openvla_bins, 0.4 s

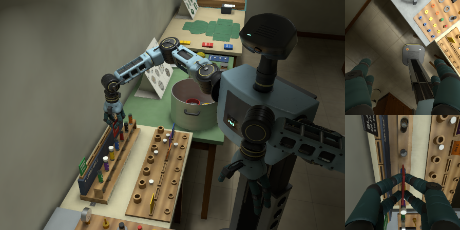R -271 41 1544, -1 81 58, 98 12 -15, 0, tips 19 -5 130, 19 8 131, -19 6 131, -19 -6 130. L 188 198 860, -2 81 59, -59 -48 64, 112, tips 19 66 131, 19 -66 131, -19 -66 131, -19 66 131. Base. Camera 1189, 2 -81 -59

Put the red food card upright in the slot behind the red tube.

94 112 166 128 128 128 0 128 128 128 128 128 128 128 128 128 128 128 128 128 128 128 128 128 128 255 128 128 128 128 128 128 128 128 128 128 128 128 128 128 128
